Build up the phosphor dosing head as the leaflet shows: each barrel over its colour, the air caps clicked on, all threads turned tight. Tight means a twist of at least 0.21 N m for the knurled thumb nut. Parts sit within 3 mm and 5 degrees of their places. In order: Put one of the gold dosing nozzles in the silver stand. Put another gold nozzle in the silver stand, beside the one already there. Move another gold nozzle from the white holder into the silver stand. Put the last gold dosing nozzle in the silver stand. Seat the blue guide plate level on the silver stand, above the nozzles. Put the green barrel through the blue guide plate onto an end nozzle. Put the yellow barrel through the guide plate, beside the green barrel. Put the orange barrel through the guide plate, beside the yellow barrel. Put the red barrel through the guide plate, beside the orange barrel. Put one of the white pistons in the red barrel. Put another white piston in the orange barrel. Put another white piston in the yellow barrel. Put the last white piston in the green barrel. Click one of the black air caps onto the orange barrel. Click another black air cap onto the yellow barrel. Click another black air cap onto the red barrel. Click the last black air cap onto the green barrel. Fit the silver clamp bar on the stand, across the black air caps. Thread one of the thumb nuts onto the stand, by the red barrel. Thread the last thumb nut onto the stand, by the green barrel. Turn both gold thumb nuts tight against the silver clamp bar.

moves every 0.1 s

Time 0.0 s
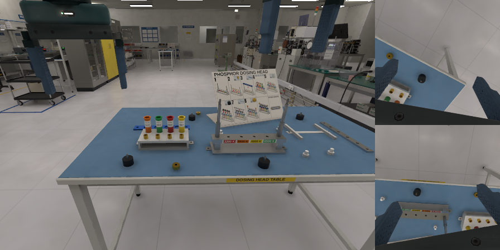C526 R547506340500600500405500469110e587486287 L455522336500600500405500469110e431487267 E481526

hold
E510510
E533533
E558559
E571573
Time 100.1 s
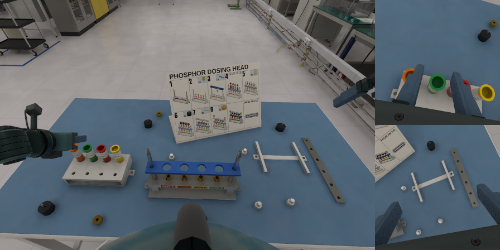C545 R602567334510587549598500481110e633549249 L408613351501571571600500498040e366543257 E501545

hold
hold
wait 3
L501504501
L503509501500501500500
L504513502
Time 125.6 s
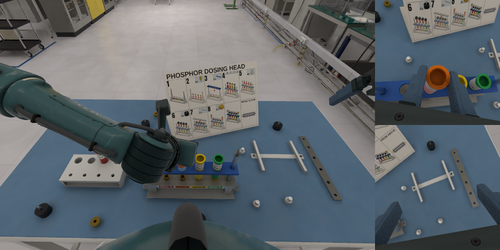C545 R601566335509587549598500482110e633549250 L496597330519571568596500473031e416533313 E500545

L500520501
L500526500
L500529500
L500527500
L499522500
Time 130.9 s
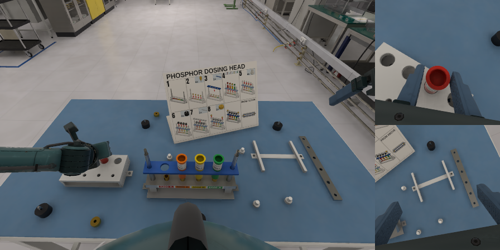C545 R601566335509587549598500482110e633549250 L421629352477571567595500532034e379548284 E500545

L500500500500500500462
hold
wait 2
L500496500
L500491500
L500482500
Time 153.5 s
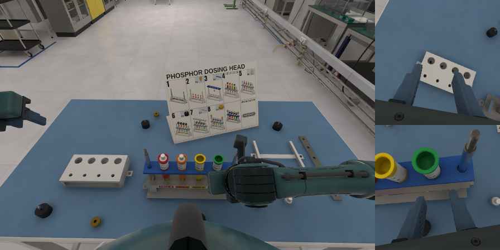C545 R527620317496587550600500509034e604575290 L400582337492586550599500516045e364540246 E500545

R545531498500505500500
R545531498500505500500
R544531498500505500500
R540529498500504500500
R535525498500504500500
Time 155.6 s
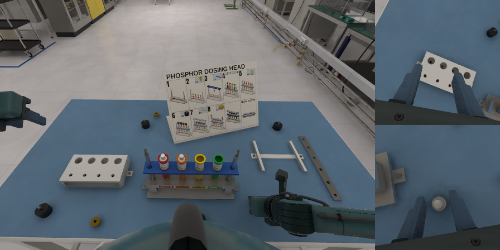C545 R558650314501587550600500497034e622572266 L400582337492586550599500516045e364540246 E500545

R500500500500500500466
hold
hold
hold
hold
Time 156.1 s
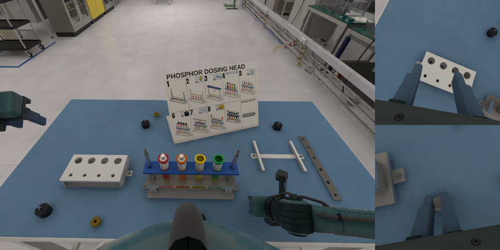C545 R558650314501587550600500497011e622572266 L400582337492586550599500516045e364540246 E500545

hold
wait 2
R499496500
R498490500
R493481501501499500500
R486474501500498500500
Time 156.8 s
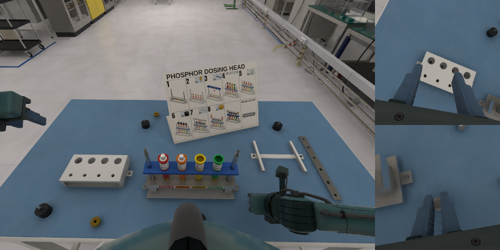C545 R555644314501586550600500498011e623571266 L400582337492586550599500516045e364540246 E500545

R477466501500496499500
R469461502500495499500
R464458503500495500500
R461457503500495500500
R461457502500495500500
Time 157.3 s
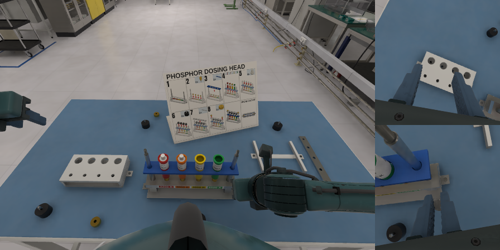C545 R538623316497586550600500507011e616572278 L400582337492586550599500516045e364540246 E500545

R461457502500494500500
R461457503500494500500
R461458504500495500500
R463465509500495500500
R467475515500494500500
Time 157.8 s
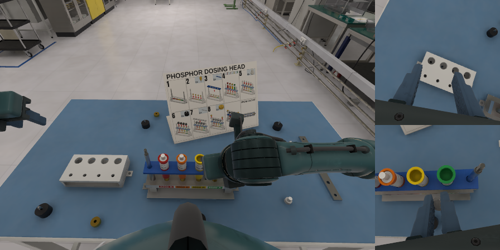C545 R518602319492587549599499517011e597570298 L400582337492586550599500516045e365540246 E500545

R473489522500495500500
R479500527500496501500
R486506524500497501500
R492506518500497501500
R496504510
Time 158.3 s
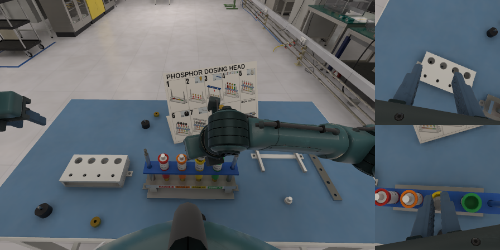C545 R509602330488587548597500523011e590568303 L400582337492586550599500516045e364540246 E500545

hold
hold
hold
R500503500
R499507500
R499511500
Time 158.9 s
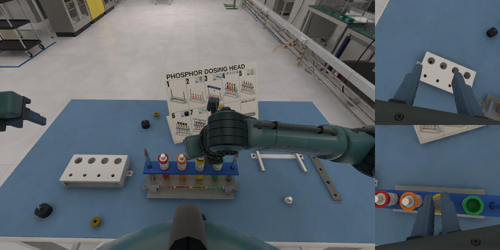C545 R509604331488587548597500523011e590569303 L400582337492586550599500516045e364540246 E500545

R500514500
R500513500
R500509500
R500504500
hold
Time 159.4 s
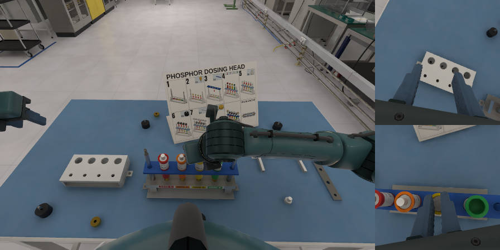C545 R509608331488586549597500523011e590571302 L400582337492586550599500516045e364540246 E500545

hold
R500504500500500499513
hold
R500502500500500500500
hold
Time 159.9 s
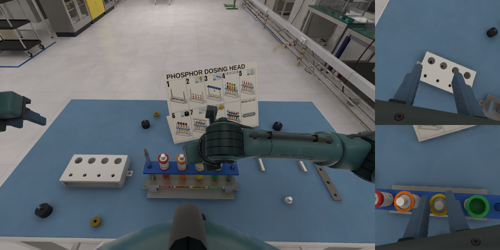C545 R509609331488586549597500523024e590571302 L400582337492586550599500516045e365540246 E500545

hold
R500498500
R501494499
R504489495500501500500
R509487488500503500500
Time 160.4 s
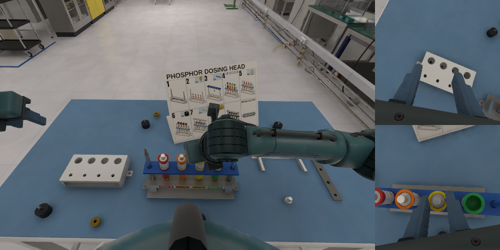C545 R510606329489586549597500522024e590570302 L400582337492586550599500516045e364540246 E500545

R516489480500505500500
R524496476500507500510
R533506478500509500500
R540515482500510500500
R544521490499510500500
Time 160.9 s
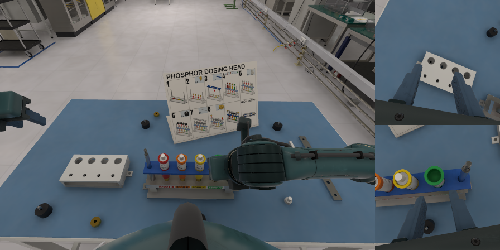C545 R526608318496586550600500508034e601571295 L400582337492586550599500516045e364540246 E500545

R547525496499510499500
R548527499500511499500
R548527499500511500500
R548527500500510500500
R549527500500510500500
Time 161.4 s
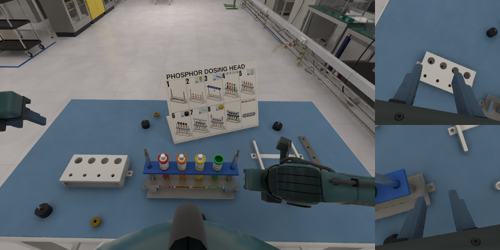C545 R552622317506587550599500489034e620568275 L400582337492586550599500516045e364540246 E500545

R549527500500510500500
R549527500500510500500
R548527499500510500500
R547527499500510500500
R544524499500509500500
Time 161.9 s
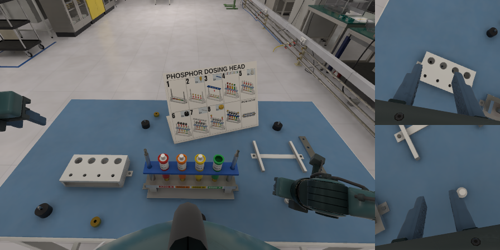C545 R577636317515587548596500471034e629560258 L400582337492586550599500516045e364540246 E500545

R538521500500508500500
R528515500500506500500
R518510500500504500500
R509505500
hold
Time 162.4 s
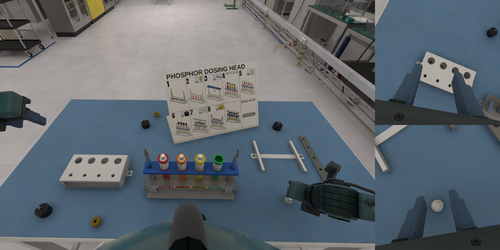C545 R588642317518587547593500463034e631557253 L400582337492586550599500516045e364540246 E500545

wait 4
R499500500
hold
R499500500
hold
hold
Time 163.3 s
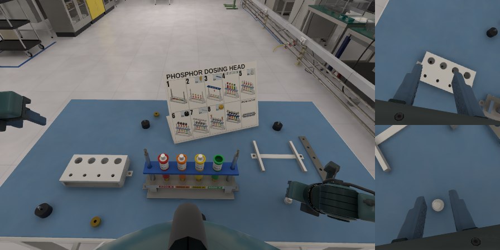C545 R588642317518587547593500463034e631558253 L400582337492586550599500516045e364540246 E500545

R497502500
R495506500
R496512499
R498516499
R499515500
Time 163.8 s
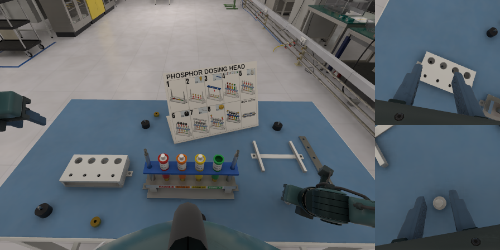C545 R586648316518587546593500463034e630561255 L400582337492586550599500516045e364540246 E500545

R500511500
R500506500
hold
hold
R501500500500500500466
hold
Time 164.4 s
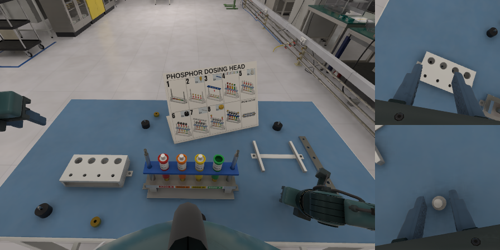C545 R586650316518587547593500464031e629562255 L400582337492586550599500516045e364540246 E500545

hold
hold
hold
hold
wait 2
R499496501
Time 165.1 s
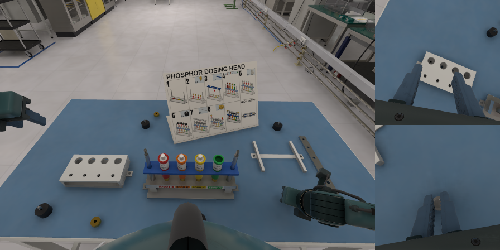C545 R586650316518587547593500464011e629562255 L400582337492586550599500516045e364540246 E500545

R498491500
R492483500499498500500
R484476499497496500500
R473470499495493500500
R465467499494491500500
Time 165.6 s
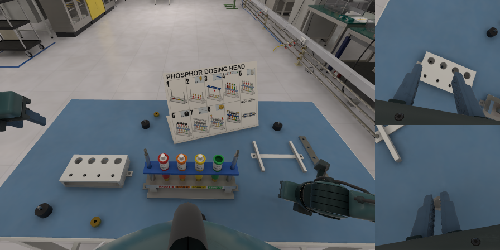C545 R580640316516588544595499469011e630560256 L400582337492586550599500516045e364540246 E500545

R459464499493490501500e493500523
R457464498492489501500
R456464498492489501500
R455464498492489501500
R456463499492489501500
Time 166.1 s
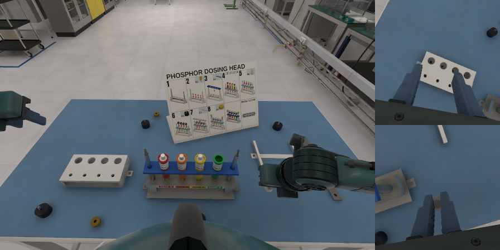C545 R557620316506594534599498488011e624561271 L400582337492586550599500516045e364540246 E500545

R456463499492489501500
R457464498492489501500
R457466500493489501500
R459473507499489501500
R463482515506489502500
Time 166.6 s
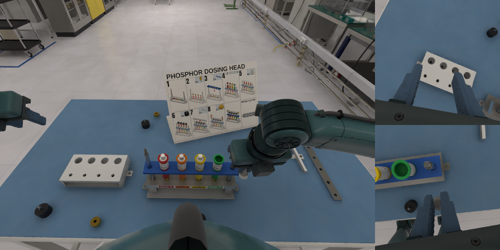C545 R534602317499597524600499509011e608560293 L400582337492586550599500516045e365540246 E500545

R470493524513490503500
R477502529518491504500
R484506526517493504500
R490506519513496503500
R496503510507498502500
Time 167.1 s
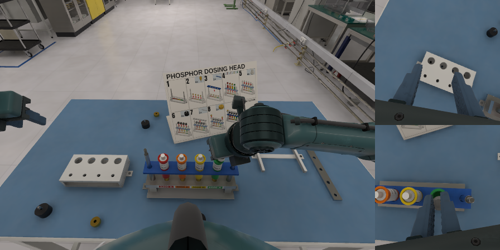C545 R523602328490589545597499522011e603563297 L400582337492586550599500516045e364540246 E500545

R499502503
hold
hold
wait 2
R501500500
hold
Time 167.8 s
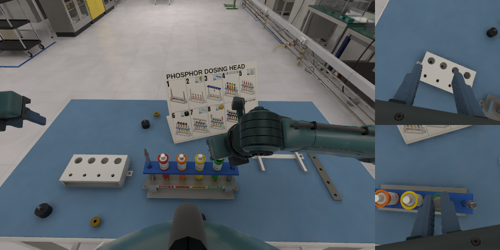C545 R523602330489587549597500523011e603563296 L400582337492586550599500516045e364540246 E500545

hold
hold
R500503500
R500507501
R499511501
R499513500
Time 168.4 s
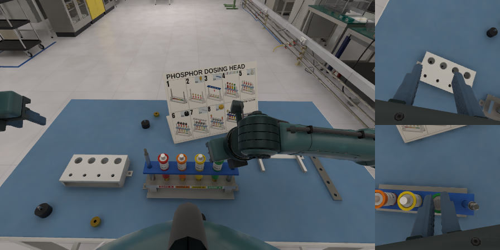C545 R523606330489587549597500523011e603564296 L400582337492586550599500516045e364540246 E500545

R499512500
R500510500
hold
hold
hold
R501504500499500500513
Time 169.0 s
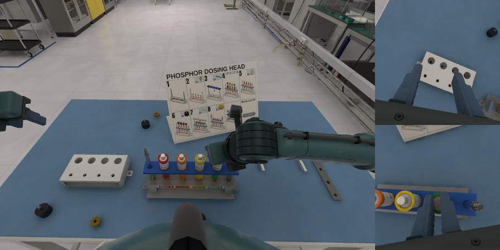C545 R522608330488586549597500523011e603566295 L400582337492586550599500516045e365540246 E500545

hold
hold
hold
hold
R500498500
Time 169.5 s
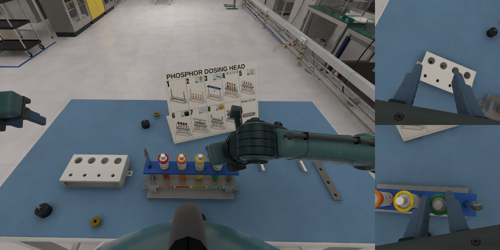C545 R523608330488586549597500523023e604566295 L400582337492586550599500516045e364540246 E500545

R500493499
R499486498
R498482495
R494487488499499499500
R490496480498499499500
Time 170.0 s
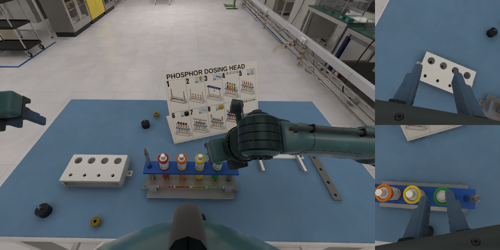C545 R521602326488587548597500524024e602564297 L400582337492586550599500516045e364540246 E500545

R485510471497499499500
R483523466496498499506
R484535467495497499500
R486542471495498499500
R488547475495498498500
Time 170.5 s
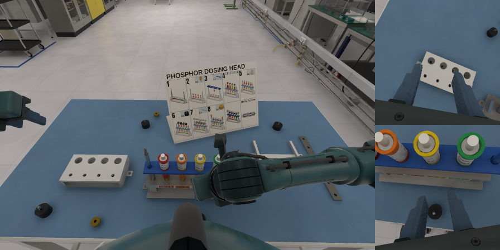C545 R513618310489591540596500527030e594573299 L400582337492586550599500516045e364540246 E500545

R489549478495497498500
R491546481495497499500
R493540483496498499500
R495530488497499499500
R496519492498499500500
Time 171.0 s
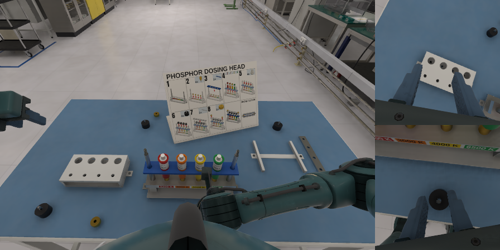C545 R509639302490594533595499531030e589584295 L400582337492586550599500516045e364540246 E500545

R498509496
hold
hold
hold
R501504501
R501510501
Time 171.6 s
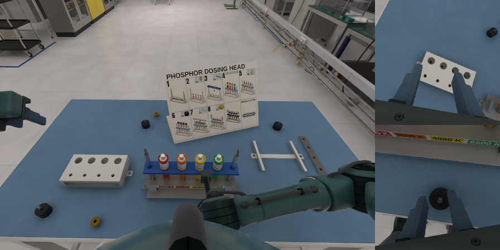C545 R509641301489594533595500531030e589585294 L400582337492586550599500516045e364540246 E500545

R501515500
R501517500
R501515500
R500511500
R500506500
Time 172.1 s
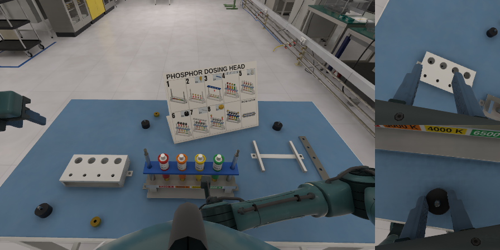C545 R509648301489594533595500531030e589587292 L400582337492586550599500516045e364540246 E500545

R500504500499500500500
R500504500499500500470
hold
hold
hold
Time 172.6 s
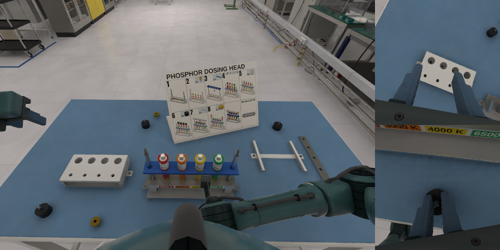C545 R509648301489594533595500532008e589587292 L400582337492586550599500516045e364540246 E500545

hold
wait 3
R501501500
R501497500
R500487501
R499475502500502500500
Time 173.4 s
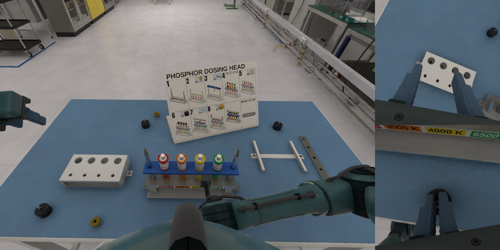C545 R509647301489594533595500531007e589586293 L400582337492586550599500516045e364540246 E500545

R498465504500504500500
R496458506500506500500
R495453508500508499500
R495450509500509499500
R493451512500510500500
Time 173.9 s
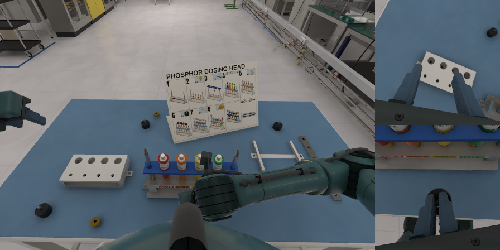C545 R507623305493594534598500520007e584580300 L400582337492586550599500516045e364540246 E500545

R491454516500510500500e480471523
R487459522500509500500e480454528
R483464527500509500500e479448526
R482470528500508500500e481452520
R483476527500507500500e483464513
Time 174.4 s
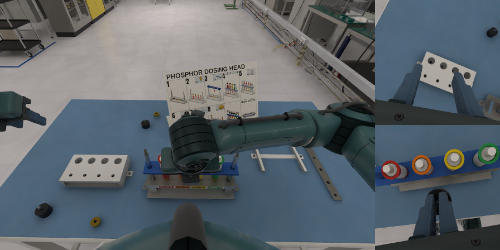C545 R500602317499594534600500503006e573559312 L400582337492586550599500516045e365540246 E500545

R488483521500505500500e487481506
R492489514500504500500e492491503
R496495507
hold
hold
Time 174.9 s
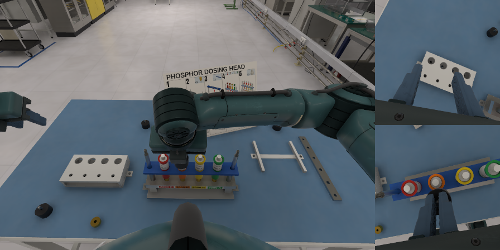C545 R496597323502594534600499497006e569553314 L400582337492586550599500516045e364540246 E500545

hold
R500501506
R500502512
R500504517
R500506518
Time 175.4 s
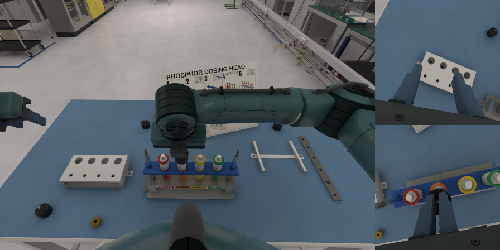C545 R496598329502594534600499497006e570553314 L400582337492586550599500516045e364540246 E500545

R500508512
R500508504
R500505500
hold
hold
R500502500
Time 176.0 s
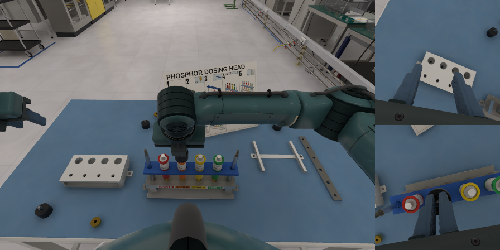C545 R496601331502594534600499497007e570554314 L400582337492586550599500516045e364540246 E500545

R500504500
R500506500
R501507500
R501507500
R500505500
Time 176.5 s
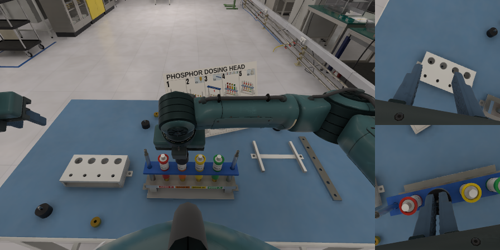C545 R496604330502594534600499497007e570556314 L400582337492586550599500516045e364540246 E500545

hold
R500501500
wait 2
R500504500
R500508500
R500511500
R500513500
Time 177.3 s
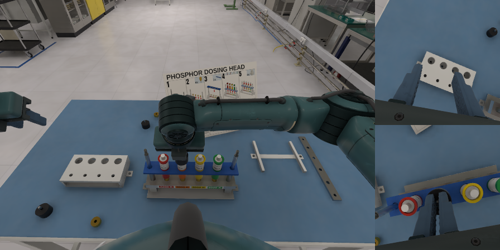C545 R496605331501594535600500497007e570557314 L400582337492586550599500516045e364540247 E500545

R501514500
hold
hold
R501509500498500500500
R501505500
R501500500
